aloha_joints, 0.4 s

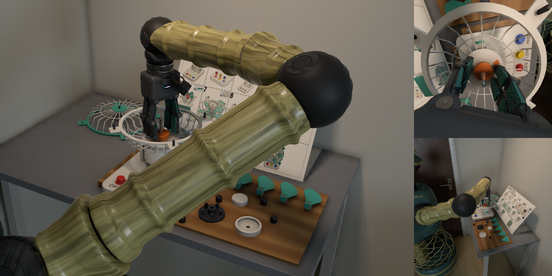R joints 139 48 54 114 -61 -82 0, 640 -225 954, 0 -1 -100, -81 59 0, 49. Torso joints 429. Camera -397 -619 1543, 84 22 -49, 28 -96 4
[2.419, 0.839, 0.940, 1.991, -1.066, -1.424, -0.007, 0.44, 0.429]

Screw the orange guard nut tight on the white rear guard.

[2.324, 0.875, 1.057, 1.990, -1.115, -1.487, -0.835, 0.44, 0.430]
